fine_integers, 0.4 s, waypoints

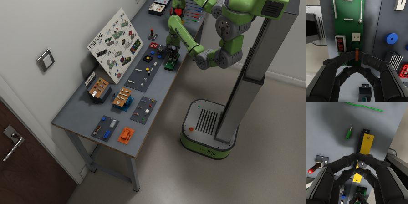R 467 -287 986, 0 0 -100, -97 -22 0, 0, tips 18 -7 146, 18 6 146, -18 5 146, -18 -8 146. L 412 -38 891, 1 -7 -100, 100 1 1, 0, tips 18 6 146, 18 -8 146, -18 -4 145, -18 5 145. Base. Camera 75 1136 1997, 22 -54 -81, -93 -38 -1
46730,-28721,98568,24552,-19584,-43,0,1849,-700,14590,1842,612,14619,-1842,538,14610,-1842,-763,14588,41214,-3763,89135,21716,21888,-699,0,1835,629,14553,1842,-755,14563,-1842,-430,14480,-1842,492,14501,0,0,0

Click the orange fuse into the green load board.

46742,-28708,98566,24548,-19580,-50,0,1849,-450,14482,1842,297,14510,-1842,211,14438,-1842,-366,14406,41130,-3735,87848,21746,21902,-751,4,1835,-2191,12687,1842,3241,11604,-1842,3239,11684,-1842,-3191,11718,6,-1,0
